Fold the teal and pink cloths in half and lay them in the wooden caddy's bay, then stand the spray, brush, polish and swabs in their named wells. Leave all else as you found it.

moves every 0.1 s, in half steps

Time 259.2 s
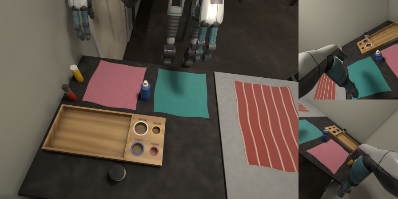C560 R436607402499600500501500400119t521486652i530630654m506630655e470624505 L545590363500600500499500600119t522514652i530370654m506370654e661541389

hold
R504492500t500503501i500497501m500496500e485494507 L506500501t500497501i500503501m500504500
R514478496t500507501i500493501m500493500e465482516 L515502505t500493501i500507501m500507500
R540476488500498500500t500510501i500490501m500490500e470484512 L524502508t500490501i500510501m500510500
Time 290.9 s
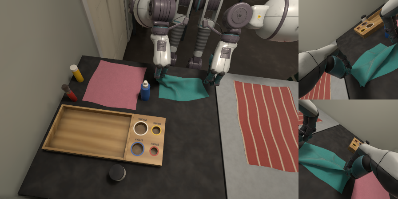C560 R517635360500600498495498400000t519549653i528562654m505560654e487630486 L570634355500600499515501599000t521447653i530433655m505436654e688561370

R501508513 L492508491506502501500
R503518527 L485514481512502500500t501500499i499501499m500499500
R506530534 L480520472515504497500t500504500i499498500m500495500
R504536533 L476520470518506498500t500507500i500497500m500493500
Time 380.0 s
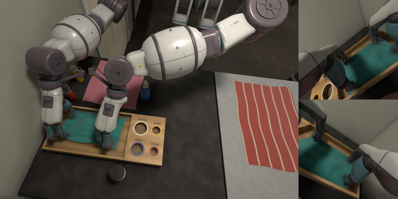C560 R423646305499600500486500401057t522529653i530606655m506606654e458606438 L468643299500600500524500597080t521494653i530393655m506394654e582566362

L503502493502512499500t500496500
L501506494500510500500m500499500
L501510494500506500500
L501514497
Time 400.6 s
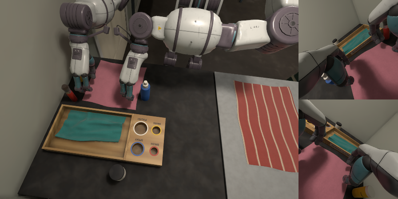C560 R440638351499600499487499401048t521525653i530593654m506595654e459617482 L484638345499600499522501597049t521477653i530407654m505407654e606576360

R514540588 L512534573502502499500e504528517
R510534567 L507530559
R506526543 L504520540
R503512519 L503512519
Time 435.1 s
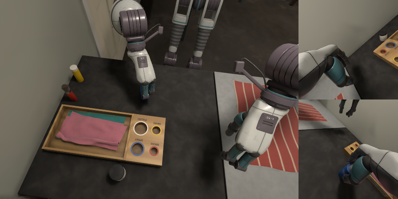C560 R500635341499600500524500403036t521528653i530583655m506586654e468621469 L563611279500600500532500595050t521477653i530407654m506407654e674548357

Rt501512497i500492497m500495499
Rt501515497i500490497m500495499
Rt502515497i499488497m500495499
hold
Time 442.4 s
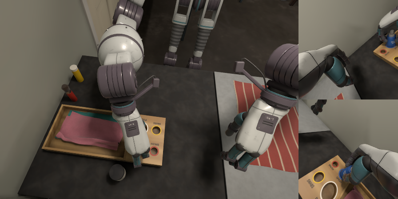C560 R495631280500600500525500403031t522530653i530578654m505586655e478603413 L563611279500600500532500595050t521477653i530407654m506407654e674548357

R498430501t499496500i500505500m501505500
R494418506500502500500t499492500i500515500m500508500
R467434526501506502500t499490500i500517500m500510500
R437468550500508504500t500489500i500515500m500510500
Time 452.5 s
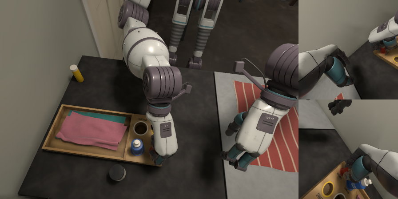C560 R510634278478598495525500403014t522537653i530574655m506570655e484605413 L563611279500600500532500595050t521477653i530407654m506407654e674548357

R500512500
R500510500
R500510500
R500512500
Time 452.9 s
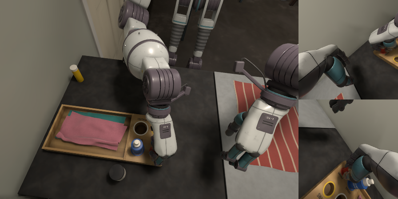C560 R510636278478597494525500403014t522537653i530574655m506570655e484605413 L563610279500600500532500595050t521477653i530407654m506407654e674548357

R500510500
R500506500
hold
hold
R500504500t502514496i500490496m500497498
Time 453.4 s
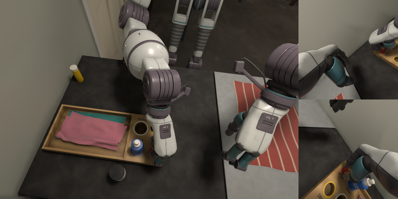C560 R510637278478597494525500403014t522537653i530574655m506570655e485605413 L563611279500600500532500595050t521477653i530407654m506407654e674548357

Rt501505499i500496499m500499499
R500502500t500499500i500501500m500501500
R501496502
R501482502t500499500m500501500
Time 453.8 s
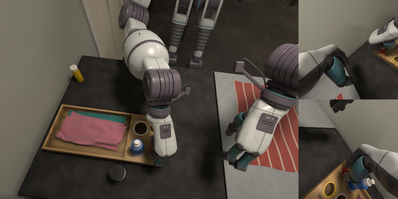C560 R510636278478597494525500403017t522536654i530576656m506571655e484605413 L563611279500600500532500595050t521477653i530407654m506407654e674548357

R500462500t500499500i500501500
R499432498t500497500i500503500m500503500
R496410498t500494499i499508499m500509499
R486400493t500492500i500510499m500514500
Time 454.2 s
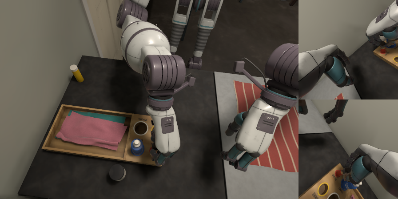C560 R509621278478597494525499403027t522531653i530581655m506577654e483602410 L563610279500600500532500595050t521477653i530407654m506407654e674548357

R471406485502498499500t500491500i500510499m500514500
R444432469505492490500t500491500i500509500m500512500
R418462453507486481500t500490500i500510500m500511500
R400488445508484478500t500489500i500510500m500511500
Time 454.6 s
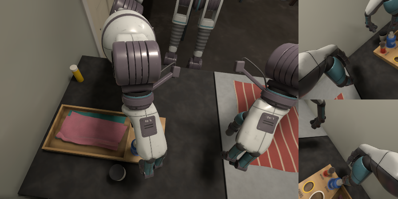C560 R497609271487599496531500405053t521520653i530593655m506594654e478593403 L563610279500600500532500595050t521477653i530407654m506407654e674548357

R399500443506484480500t500489500i500511500m500511500
R405518449507486481500t500489500i500511500m500511500
R420538457505488482500t500489500i500511500m500511500
R448566471502492489500
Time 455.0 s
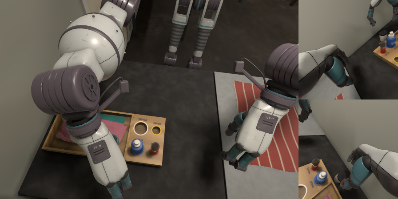C560 R480614261500600500540500409081t521506653i530607655m506608654e474580394 L563610279500600500532500595050t521477653i530407654m506407654e674548357

R477586486t500497500
R493582497t500501500
R500558500
R502528499
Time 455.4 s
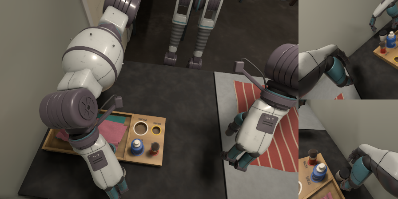C560 R478628260501600500541500409083t521506653i530609655m506610654e476581394 L563610278500600500532500595050t521477653i530407654m506407654e674548357

hold
R500502500
hold
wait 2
R498510501t500503500i500496500m500497500
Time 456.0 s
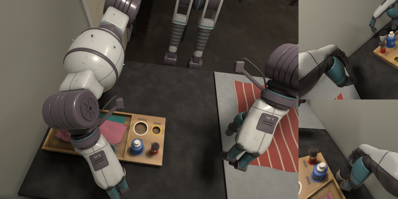C560 R478628260500600500541500409083t521506653i530609655m506610654e477582394 L563611279500600500532500595050t521477653i530407654m506407654e674548357

R494522502t500504500i500495500m500495500
R494536502t500504500i500495500m500495500
R497542499t500504500i500495500m500495500
R500540500t500504500i500495500m500495500
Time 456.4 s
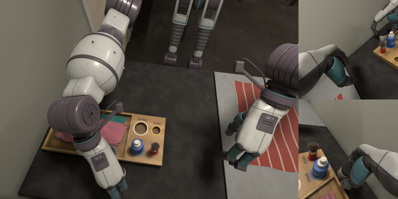C560 R477636261500600500541500409072t521511653i530602655m506603654e478582394 L563611279500600500532500595050t521477653i530407654m506407654e674548357

R501532502t500504500i500495500m500495500
Rt500504500i500495500m500495500
R500506500t500504500i500495500m500495500
Rt500504500i500495500m500495500
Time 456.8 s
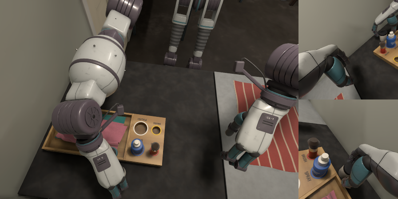C560 R477639261500600500541500409061t521515653i530596655m506597655e478583394 L563610279500600500532500595050t521477653i530407654m506407654e674548357

Rt500504500i500495500m500495500
Rt500504500i500495500m500495500
Rt500504500i500499500m500495500
Rt500505500i500501500m500495500
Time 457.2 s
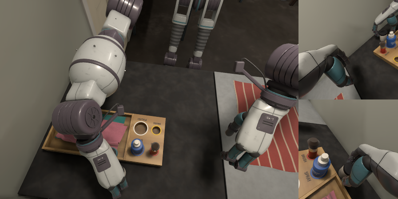C560 R477639261500600500541500409051t522520653i530593655m506591655e479583394 L563611279500600500532500595050t521477653i530407654m506407654e674548357

Rt500505500m500495500
Rt500505500m499500500
Rt500505500m500501500
Rt500505500
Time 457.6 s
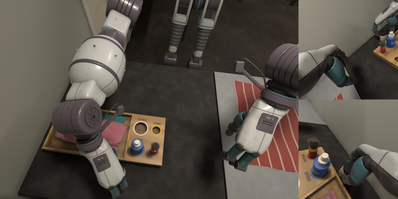C560 R477639261500600500541500409046t522526653i530594655m506590655e478583394 L563611279500600500532500595050t521477653i530407654m506407654e674548357

Rt500505500
Rt500505500
Rt500501500i500499500m500499500
Rt500506498i500495499m500496499
Rt501512497i500491498m500494498
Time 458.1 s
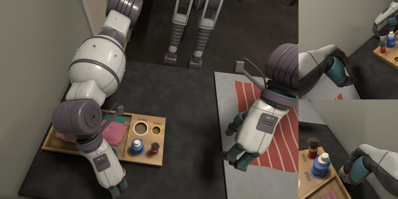C560 R477639261500600500541500409043t522529654i530594655m506591655e478583394 L563610279500600500532500595050t521477653i530407654m506407654e674548357

R500498500t501516496i500489498m500493498
R500482500i500491499
R500460500i500491499
R500430500
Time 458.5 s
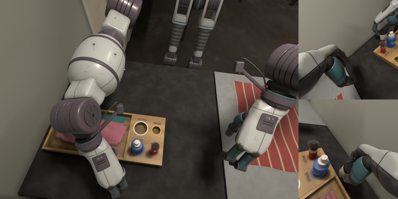C560 R477635261500600500541500409040t522530653i530592654m506590654e478583394 L563611278500600500532500595050t521477653i530407654m506407654e674548357

R500408500
R501394502
R503392505
R511398524500496500500
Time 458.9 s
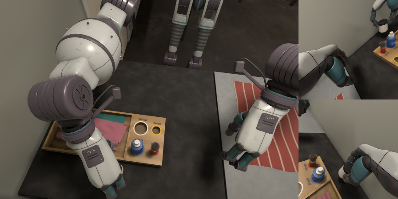C560 R477615261500600499541500409040t522530653i530592654m506590654e474579394 L563610279500600500532500595050t521477653i530407654m506407654e674548357

R520410546502490499500
R530442573502482499500
R538468589502476499500
R543490601502472499500
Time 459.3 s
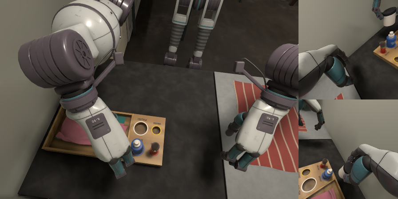C560 R483602274499600499551499414040t522530653i530592654m506590654e469585401 L563611279500600500532500595050t521477653i530407654m506407654e674548357

R546498601502472499500
R543508596503472498500
R540518588503472498500
R531532566503480498500
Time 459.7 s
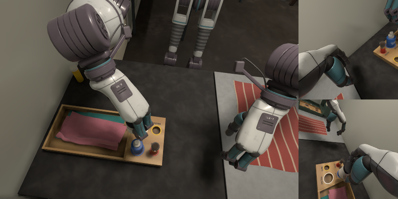C560 R492603294499600498566499425040t522530653i530592654m506590654e464594413 L563610279500600500532500595050t521477653i530407654m506407654e674548357

R522548545503490498500
R512558526
R506562513
R502564503
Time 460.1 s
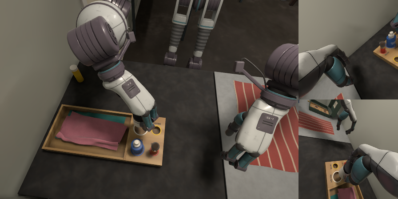C560 R495614300500600500570500428040t522530653i530592654m506590654e465600420 L563611279500600500532500595050t521477653i530407654m506407654e674548357

R501564502
R501556502
R500540500
R500522500
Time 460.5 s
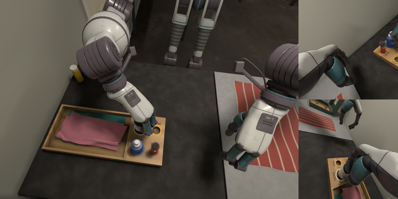C560 R495624301500600500570500428040t522530653i530592654m506590654e466603423 L563611279500600500532500595050t521477653i530407654m506407654e674548357

R500512500
R500504500
hold
hold
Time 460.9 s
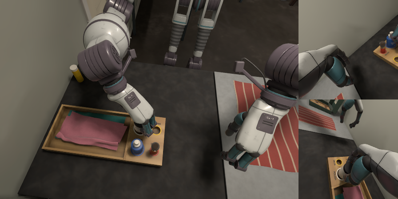C560 R495627301500600500570500428040t522530653i530592654m506590654e466603424 L563611279500600500532500595050t521477653i530407654m506407654e674548357

hold
R502500499
R502504499
R503508498
R502510499
R500510500
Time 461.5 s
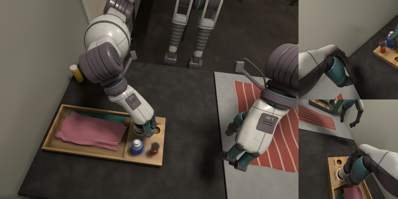C560 R496628300500600500570500428040t522530653i530592654m506590654e467604424 L563611279500600500532500595050t521477653i530407654m506407654e674548357

R500510500
R500510500
R500510500
R500512500
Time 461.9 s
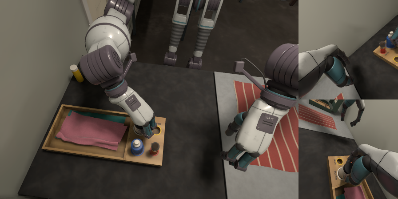C560 R495630300500600500570500428040t522530653i530592654m506590654e467604424 L563611279500600500532500595050t521477653i530407654m506407654e674548357

R500512500
R500510500
R500510500
R500510500
